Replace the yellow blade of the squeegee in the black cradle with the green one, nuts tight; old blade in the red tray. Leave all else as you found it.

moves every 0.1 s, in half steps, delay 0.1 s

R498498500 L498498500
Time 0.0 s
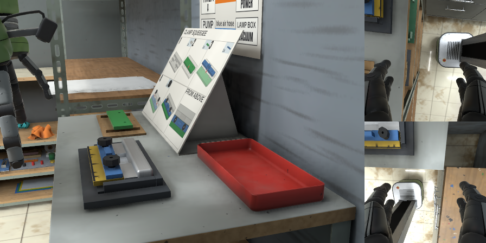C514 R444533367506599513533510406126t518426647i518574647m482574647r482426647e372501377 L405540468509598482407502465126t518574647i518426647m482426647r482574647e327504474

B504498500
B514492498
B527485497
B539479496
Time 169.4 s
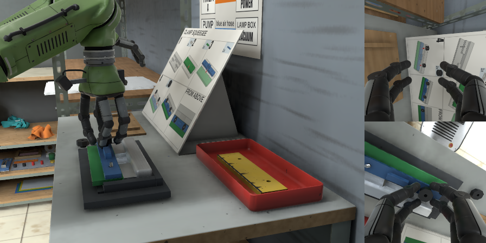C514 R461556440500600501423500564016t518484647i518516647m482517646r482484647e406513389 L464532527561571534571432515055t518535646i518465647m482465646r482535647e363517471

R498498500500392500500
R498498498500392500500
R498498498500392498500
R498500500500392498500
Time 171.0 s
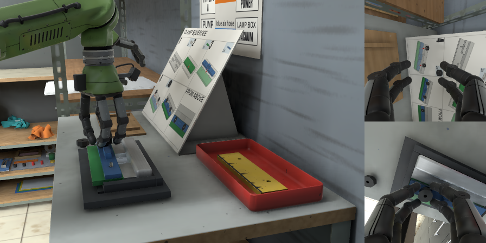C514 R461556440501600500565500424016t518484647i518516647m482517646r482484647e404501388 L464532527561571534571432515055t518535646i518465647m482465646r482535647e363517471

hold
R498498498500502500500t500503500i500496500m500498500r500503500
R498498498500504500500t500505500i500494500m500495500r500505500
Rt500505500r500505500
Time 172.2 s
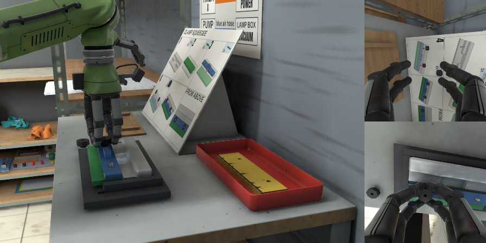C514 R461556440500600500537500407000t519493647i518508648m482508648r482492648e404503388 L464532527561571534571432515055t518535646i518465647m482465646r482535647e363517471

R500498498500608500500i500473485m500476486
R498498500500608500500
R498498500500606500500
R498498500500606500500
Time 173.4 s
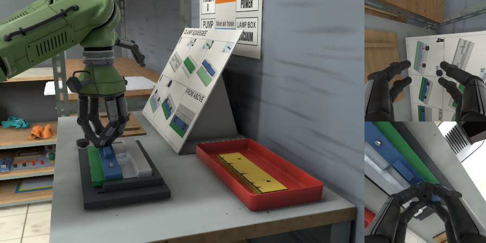C514 R461556440500600500412500548000t520496646i518505647m482505646r482496646e406513389 L464532527561571534571432515055t518535646i518465647m482465646r482535647e363517471

R500498500500608500500
R498498500500608500500
R498498498502606500500
R498498498502606500500
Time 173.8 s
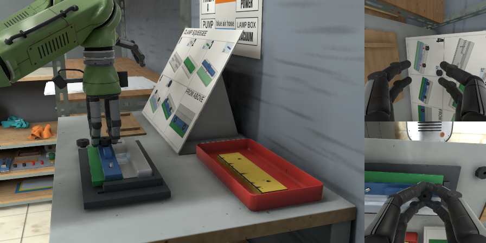C514 R461556440500600500475500597000t520496646i518505647m482505646r482496646e407516390 L464532527561571534571432515055t518535646i518465647m482465646r482535647e363517471

R498498500500608500500
R498498500500608500500i500476486
R498498500500608500500
R498498498500606500500m500479488r500522488
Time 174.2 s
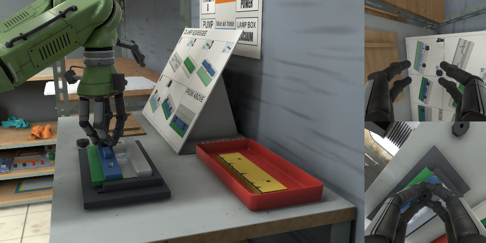C514 R461556440500600500554500584000t520496646i518504647m482505646r482496646e407519390 L464532527561571534571432515055t518535646i518465647m482465646r482535647e363517471

R498498500500606500500
R498498500500606500500t498515492r500521488
R498498500500598500500
R498498498500562500500
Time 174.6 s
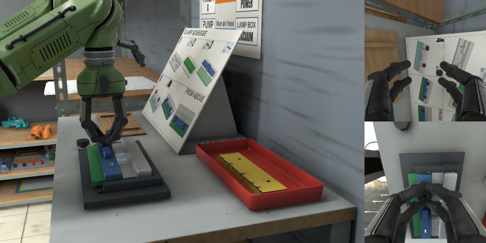C514 R461556440500600500598500518000t520496646i518505647m482505646r482496646e408521391 L464532527561571534571432515055t518535646i518465647m482465646r482535647e363517471

R498498500500522500500
Rt498513493i500480489m500482491r500518490e495484495
Rt498512494i500482490m500484492r500516492e495484495
hold
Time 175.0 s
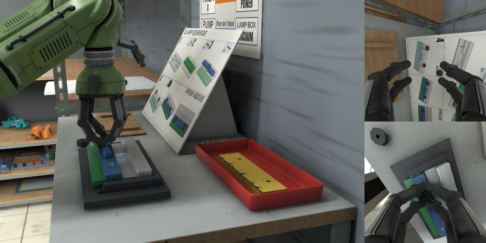C514 R461556440500600500600500490000t520496646i518505647m482505646r482496646e408522391 L464532527561571534571432515055t518535646i518465647m482465646r482535647e363517471

Rt498511494i500482491m500484492
Rm500485492r500515492
Rt499505497i500489494m500491495r500509495
R498498498500496498500t499495499i500502498m500502499r500497499
R498498498500486498500t499488500i500510499m500510500r500490500
R498498500500472500500t498489501i500511500m500511501r500489501
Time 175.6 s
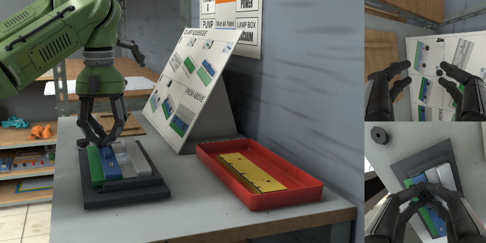C514 R461556440501600500600499493000t520493646i518506646m482506646r482493646e408522391 L464533527561571534571432515055t518535646i518465647m482465646r482535647e363517471

R498498500500440500500t498490501i500511501m500511501r500489501
R498498498500408500500t499497501i500506501m500506501r500492501
R498498498500396500500i500502500m500501500r500498500
R498500498500394500500t500501500i500499500r500501500
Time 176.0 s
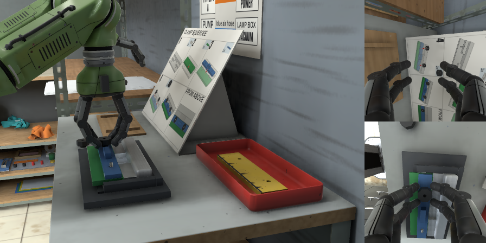C514 R461556440500600500589500545019t518483647i518517647m482518647r482481647e408521391 L464532527561571534571432515055t518535646i518465647m482465646r482535647e363517471

R498500498500392500500r500502500
R498498498500392500500r500502500
R498498500500392500500
R498498500500392498500
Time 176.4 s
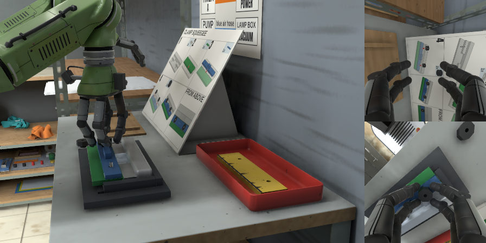C514 R461556440500600500528500596017t518483647i518516647m482517647r482483647e407519390 L464532527561571534571432515055t518535646i518465647m482465646r482535647e363517471

R498500498500392498500
R498500498500392500500
R500498500500392500500
R498498500500392498500
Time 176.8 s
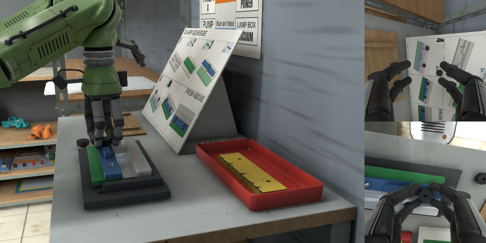C514 R461556440500600501448499585017t518483647i518516646m482517647r482484647e406516390 L464532527561571534571432515055t518535646i518465647m482465646r482535647e363517471

R498500498500392498500
R498500498498392500500
R498498498498392500500
R498498500500392498500
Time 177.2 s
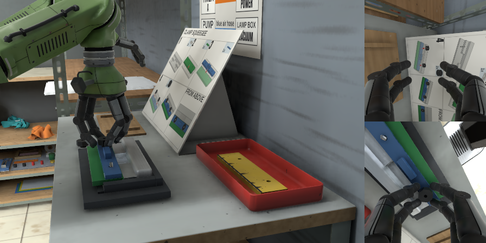C514 R461556440500600500402500518017t518483647i518516646m482517647r482484647e406513389 L464532527561571534571432515055t518535646i518465647m482465646r482535647e363517471

R498500500500392500500
R498498498500392500500
R498498498500392500500
R498498498500392498500
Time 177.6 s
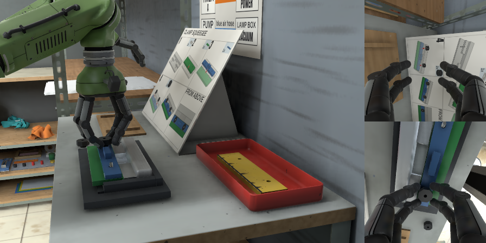C514 R461556440500600500420500440017t518483647i518516646m482517647r482484647e405510389 L464532527561571534571432515055t518535646i518465647m482465646r482535647e363517471

R498498500500392500500
R498500498500394500500
R498500498502392500500
R498498498500392500500
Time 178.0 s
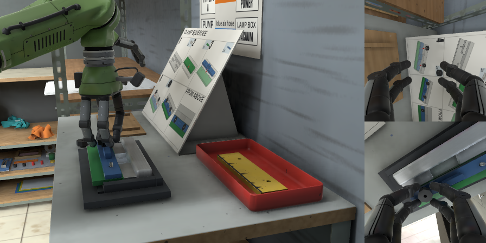C514 R461556440500600500489500401017t518483647i518516646m482517647r482484647e405507388 L464532527561571534571432515055t518535646i518465647m482465646r482535647e363517471

R498498500500392498500
R498500500500400498500
R498500498500438500500
hold
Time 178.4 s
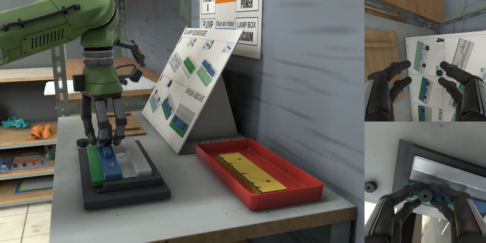C514 R461556440501600500561500421017t518483647i518516646m482517647r482484647e404504388 L464532527561571534571432515055t518535646i518465647m482465646r482535647e363517471

R498498498500498500500
hold
Rt500503500i500497500m500497500r500503500
R498498500t500505500i500495500m500495500r500505500
R498498500500502500500t500505500r500505500
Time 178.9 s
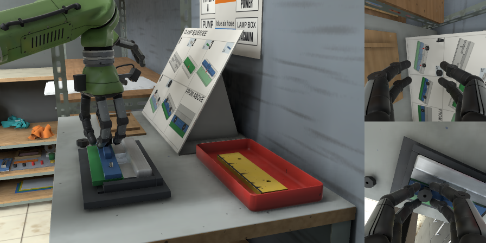C514 R461556440500600500564500423014t518485647i518515647m482515647r482485647e404503388 L464532527561571534571432515055t518535646i518465647m482465646r482535647e363517471

R498496498t500505500i500495500m500495500r500505500
R498496498500504500500t500505500i500495500m500495500r500506500
Rt500506500i500495500m500495500r500506500
R500498498500508500500t500507499i500494500m500495500r500507499
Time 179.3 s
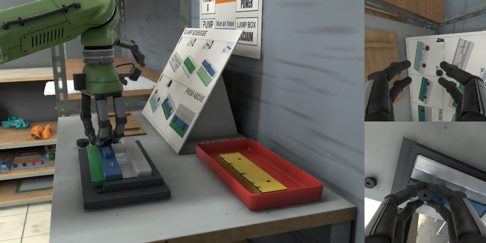C514 R461556440500600500562500422004t518490647i518510647m482510647r482490648e404503388 L464532527561571534571432515055t518535646i518465647m482465646r482535647e363517471

R500500498500520500500t500504499i500496499r500504499
R498502498500536500500t500509496i500488495m500488495r500514494
R498502498500566500500t500516492i500479489m500479489r500523488
R498500498502594500500t500520489i500473485m500474485r500528484
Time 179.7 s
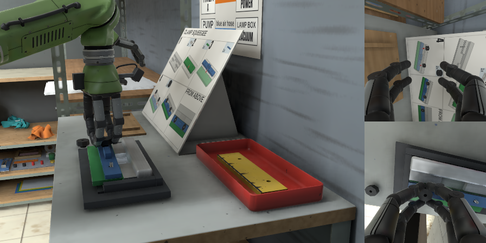C514 R461556440500600500544500410000t519493647i518508647m482507647r482493647e405504388 L464532527561571534571432515055t518535646i518465647m482465646r482535647e363517471

R500498498500606500500i500475486
R500498498500608500500m500477487r500523487
R498498500500608498500t499516491
R498498500500606500500
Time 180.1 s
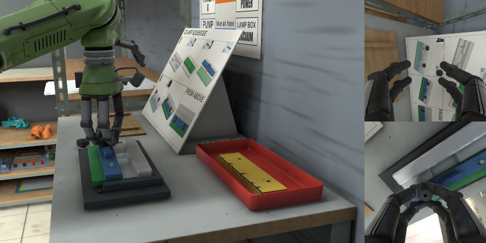C514 R461556440500600500466500406000t520496646i518505646m482505646r482496646e405507388 L464532527561571534571432515055t518535646i518465647m482465646r482535647e363517471

R498498500500606500500
R498498498500608500500
R498498498500608500500
R498498500500606500500
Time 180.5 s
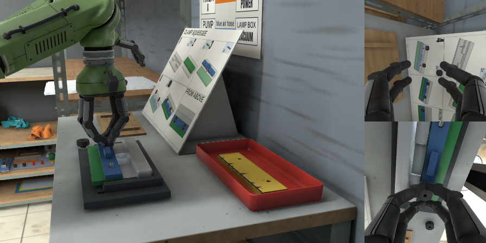C514 R461556440500600500408500461000t520496646i518505646m482505646r482496646e405511389 L464532527561571534571432515055t518535646i518465647m482465646r482535647e363517471

R498498500502608500500
R498498500502608500500
R498498498500608500500
R498498498500606500500
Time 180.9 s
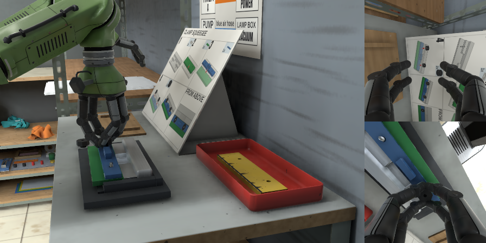C514 R461556440501600501409500541000t520496646i518505646m482505646r482496646e406514389 L464532527561571534571432515055t518535646i518465647m482465646r482535647e363517471

R498498500500606500500
R498498500500608502500
R498498500502606500500
R498498498502606500500
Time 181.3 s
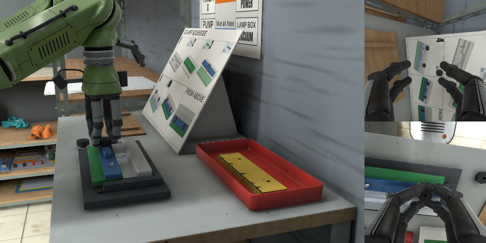C514 R461556440500600500468500595000t520496646i518505646m482505646r482497646e407517390 L464532527561571534571432515055t518535646i518465647m482465646r482535647e363517471

R498498498500606500500
R498498500500608500500
R498498500500608500500
R498498498500608500500
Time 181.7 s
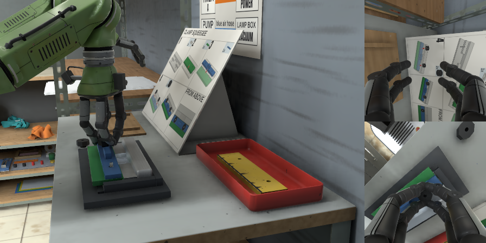C514 R461556440501600500547500588000t520496646i518504646m482505646r482497646e407520390 L464532527561571534571432515055t518535646i518465647m482465646r482535647e363517471

R498498498502608500500
R498498500502608500500
R496498499500608500500
R496498499500600500500
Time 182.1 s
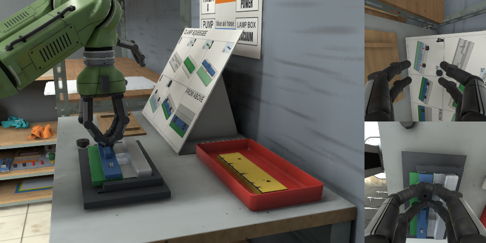C514 R461556440500600500596499527000t520494646i518504646m482507647r482500645e408522391 L464532527561571534571432515055t518535646i518465647m482465646r482535647e363517471

R498498500500564500500
hold
R498498500500484500500r500516490
Rm500473485
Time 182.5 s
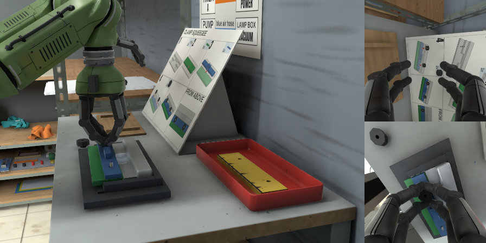C514 R461556440500600500600500492000t520494646i518504646m482509647r482502643e408522391 L464532527561571534571432515055t518535646i518465647m482465646r482535647e363517471

hold
Rm500475486
hold
Rt498515492i500481488m500479488r500514491
Rt499502497i500495495m500493495r500499498
Rt499488500i500512500m500509500r500482502
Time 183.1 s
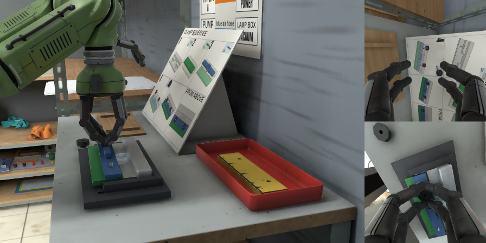C514 R461556440500600499600500498000t520494646i518504646m482507646r482501644e408521391 L464532527561571534571432515055t518535646i518465647m482465646r482535647e363517471

Rt499484500i500518501m500515501r500476503
Ri500521502m500517501r500473504
Rt499493501i500524504m500510501r500469506
R494494501r500469506
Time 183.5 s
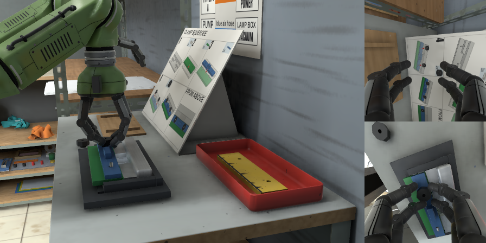C514 R461556440500600500600500498023t519479646i518518645m482521646r482489643e408522391 L464532527561571534571432515055t518535646i518465647m482465646r482535647e363517471

R496486499i500503500m500500501r500489502
R498476500500496498500i500497500m500499500r500503500
R498468502500486500500i500495500r500509500
R492468509500468500500i500497500
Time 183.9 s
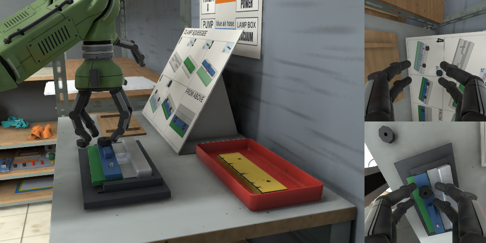C514 R461553440501600500600499501032t518477647i518525647m482523647r482472647e408519391 L464532528561571534571432515055t518535646i518465647m482465646r482535647e363517471

R485474516500442500500
R482484523500420500500
R479492529500408500500
R478496533500400500500
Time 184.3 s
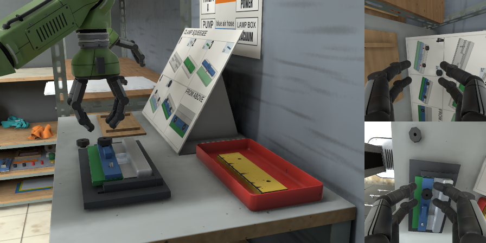C514 R458548445500600500588499548030t518477647i518523647m482522647r482477647e408514392 L464532527561571534571432515055t518535646i518465647m482465646r482535647e363517471

R478498533500398500500
R478498531500398498500
R478498531500398498500
R478498531500398500500
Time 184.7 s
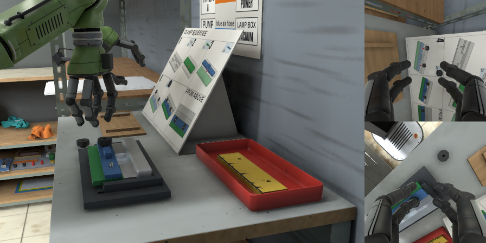C514 R453548452501600500528500596030t518477647i518523647m482522647r482477647e407511395 L464532527561571534571432515055t518535646i518465647m482465646r482535647e363517471

R478498531500398500500
R478500531502398500500
R478498531500398500500
R478498531500398500500
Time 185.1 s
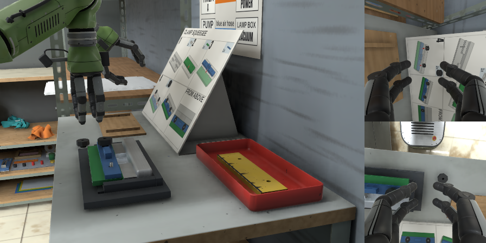C514 R448548459500600500452500588030t518477647i518523647m482522647r482477647e406507397 L464532527561571534571432515055t518535646i518465647m482465646r482535647e363517471

R478498531500398500500
R478502531502400500500
R479510529502406498500
R482524523500424498500
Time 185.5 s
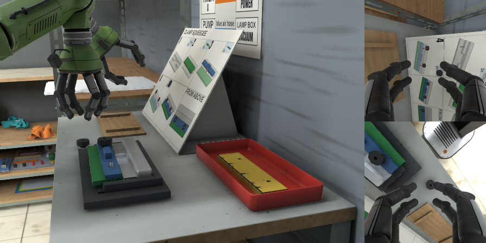C514 R444548467500600501404500529030t518477647i518523647m482522647r482477647e406504401 L464532527561571534571432515055t518535646i518465647m482465646r482535647e363517471

R487538514500450500500
R493538507502472500500
R498528500
R498516498
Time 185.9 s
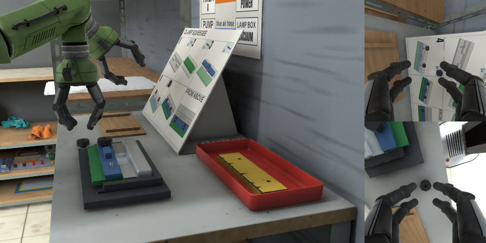C514 R442556470500600501400500495030t518477647i518523647m482522647r482477647e405505402 L464533527561571534571432515055t518535646i518465647m482465646r482535647e363517471

hold
hold
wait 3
R501500496
hold
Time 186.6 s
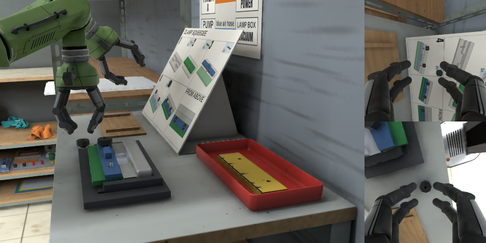C514 R442557470500600501400500496030t518477647i518523647m482522647r482477647e405506402 L464532527561571534571432515055t518535646i518465647m482465646r482535647e363517471

hold
hold
R498502498500496500500
R499506496498492500500
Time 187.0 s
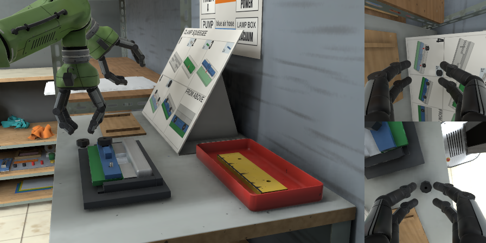C514 R442558470500600501400500495030t518477647i518523647m482522647r482477647e405506402 L464532527561571534571432515055t518535646i518465647m482465646r482535647e363517471

R497516495498488500500
R497524495500486500500
R499524496500490500500
R498522498
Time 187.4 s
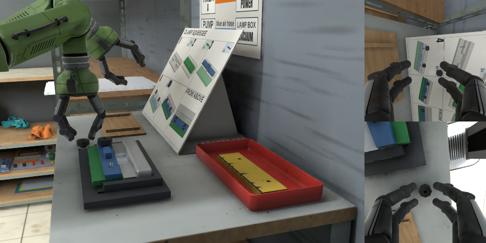C514 R442562469500600500401500487030t518477647i518523647m482522647r482477647e405507402 L464532527561571534571432515055t518535646i518465647m482465646r482535647e363517471

R498518498500498500500
R500514498
hold
hold
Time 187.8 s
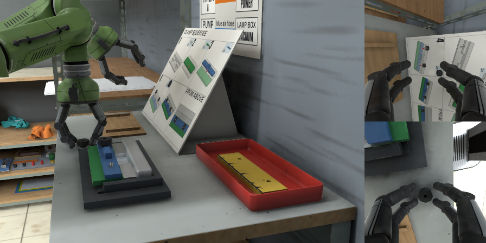C514 R442566469500600499401500485030t518477647i518523647m482522647r482477647e405509401 L464532527561571534571432515055t518535646i518465647m482465646r482535647e363517471

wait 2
R498500500t500506500i500495500m500495500r500506500
R496500501
Rt500506500i500495500m500495500r500506500
R498498500t500506500i500495500m500495500r500506500
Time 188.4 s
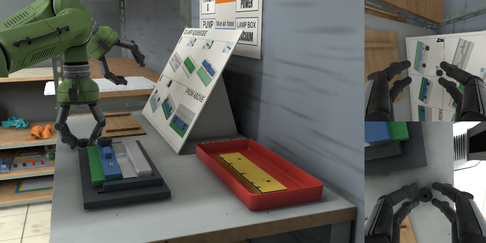C514 R441566469500600500401500485022t518482647i518520647m482519647r482481647e405509402 L464532527561571534571432515055t518535646i518465647m482465646r482535647e363517471

Rt500506500i500495500m500495500r500506500
Rt500506500i500495500m500495500r500506500
Rt500506500i500495500m500495500r500506500
Rt500506500i500495500m500495500r500506500
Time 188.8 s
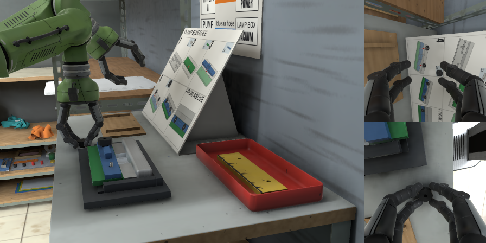C514 R441566470500600500401500485009t518489647i518514647m482514647r482488647e405509402 L464532527561571534571432515055t518535646i518465647m482465646r482535647e363517471

Rt500506500i500495500m500494500r500506500
Rt500504499i500494500m500493499r500505499
Ri500494500m500492499
Rt500504498i500496498m500494498r500505498
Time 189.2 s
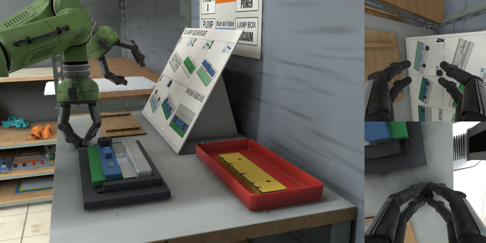C514 R441566470500600500401500485001t519493648i518511648m482511648r482492648e405509402 L464532527561571534571432515055t518535646i518465647m482465646r482535647e363517471

R498492498t500508496i500491495m500490495r500511495
R500482498t500512494i500486492m500484492r500517492
R500470498t499512494i500484492m500484491r500517491
R498462498m500486493
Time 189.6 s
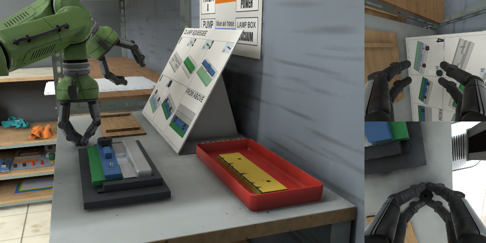C514 R441564470500600500401500485000t519496646i518508646m482506646r482496646e405508402 L464533527561571534571432515055t518535646i518465647m482465646r482535647e363517471

R499452496500496500500t499510496r500513494
R502442490500490500500m500489495
R511436472500470500500
R523438451498446500500
